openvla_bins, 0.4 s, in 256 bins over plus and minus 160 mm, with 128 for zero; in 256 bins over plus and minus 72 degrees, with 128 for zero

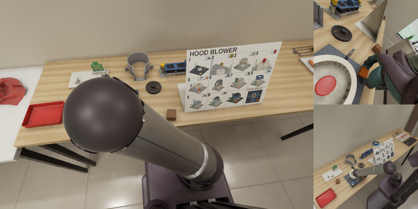R -110 37 694, 1 53 85, 99 -13 7, 29, tips 16 24 124, 24 69 125, 6 68 125, -10 43 56, -22 42 51. Base. Camera 646, 0 -52 -85

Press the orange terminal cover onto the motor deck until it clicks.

128 135 137 128 128 128 32 132 155 108 126 112 120 128 114 119 128 128 128 129 128 129 128 128 128
